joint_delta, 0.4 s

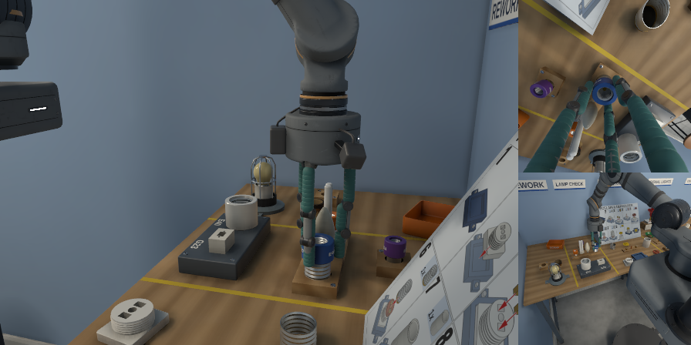R joints 10 -29 59 85 -11 43 -156, 616 115 59, -1 0 -100, -27 -96 0, 46. Torso joints 825. Camera 687 -436 326, -27 93 -26, 96 27 -2

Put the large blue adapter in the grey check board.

R499478407545482557463497
